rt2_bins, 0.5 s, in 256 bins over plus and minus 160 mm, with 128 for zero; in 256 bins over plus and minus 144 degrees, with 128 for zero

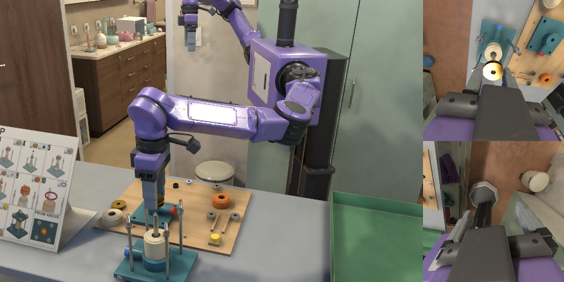R 360 -224 399, 0 0 -100, 0 -100 0, 94. L 538 562 205, 0 0 -100, -36 -93 0, 43. Base. Camera 552 1303 676, -17 -90 -41, -98 18 3

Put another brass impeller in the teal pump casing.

0 128 128 128 128 128 128 0 128 128 111 128 128 128 160 128 128 128
